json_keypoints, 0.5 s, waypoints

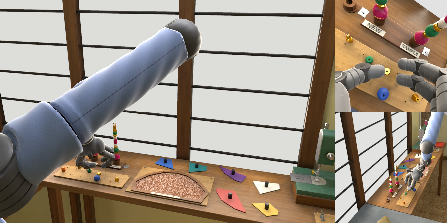R 682 -129 851, 50 3 -87, 39 -90 20, 19, tips 0 -22 158, 15 20 160, -15 20 160. Camera -345 -691 1493, 91 24 -33, 25 -97 1
{"arm": {"points": [622.5, -132.2, 954.5, 674.8, -111.2, 846.7, 690.2, -146.7, 854.4], "thumb": [0.0, -22.1, 158.3], "index": [15.2, 20.2, 160.4], "middle": [-15.2, 19.7, 159.9]}}

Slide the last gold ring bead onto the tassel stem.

{"arm": {"points": [622.1, -129.5, 919.5, 674.7, -108.5, 812.0, 689.6, -143.9, 819.5], "thumb": [0.0, -22.0, 158.3], "index": [15.2, 19.4, 160.2], "middle": [-15.2, 19.8, 159.8]}}
